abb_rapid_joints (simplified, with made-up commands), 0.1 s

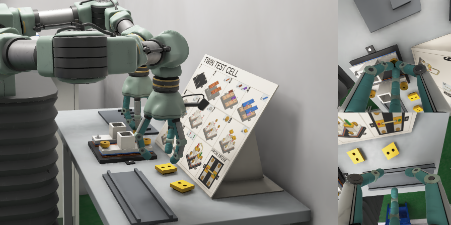R joints 113 70 -114 115 -116 102 -40, 410 -380 100, 0 1 -100, -61 -79 -1, 55, tips 0 -35 146, 31 17 147, -31 18 147. L joints 98 8 -103 97 -112 92 71, 448 -35 62, 1 -1 -100, 98 18 1, 3, tips 0 11 147, 6 -7 145, -9 -1 145. Torso joints 338. Base. Camera 10 -1537 535, 32 91 -27, 95 -32 4
T_ROB_R: MoveAbsJ [112.6,69.5,-113.5,115.4,-115.6,101.7,-39.7], v10, fine, tool0;
T_ROB_R: g_MoveTo 54.7;
T_ROB_R: Set_thumb [0.0,-35.3,146.4];
T_ROB_R: Set_index [30.6,17.4,146.7];
T_ROB_R: Set_middle [-30.9,17.8,146.8];
T_ROB_L: MoveAbsJ [97.8,8.1,-102.7,97.5,-111.6,92.1,70.7], v10, fine, tool0;
T_ROB_L: g_MoveTo 3.5;
T_ROB_L: Set_thumb [0.0,10.8,146.7];
T_ROB_L: Set_index [6.3,-7.2,145.3];
T_ROB_L: Set_middle [-8.7,-1.4,145.3];
Set_torso [338.5];
Set_base [0.0,0.0,0.0];

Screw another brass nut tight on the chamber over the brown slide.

T_ROB_R: MoveAbsJ [112.6,69.3,-113.5,115.1,-115.5,101.7,-39.9], v20, fine, tool0;
T_ROB_R: g_MoveTo 55.3;
T_ROB_R: Set_thumb [0.0,-35.3,146.9];
T_ROB_R: Set_index [30.3,17.3,147.0];
T_ROB_R: Set_middle [-30.8,17.6,147.3];
T_ROB_L: MoveAbsJ [98.9,7.5,-106.4,97.2,-108.7,87.9,37.4], v150, fine, tool0;
T_ROB_L: g_MoveTo 10.5;
T_ROB_L: Set_thumb [0.0,10.4,145.9];
T_ROB_L: Set_index [14.3,-4.2,148.3];
T_ROB_L: Set_middle [-10.7,-10.4,148.3];
Set_base [-0.1,0.0,0.0];
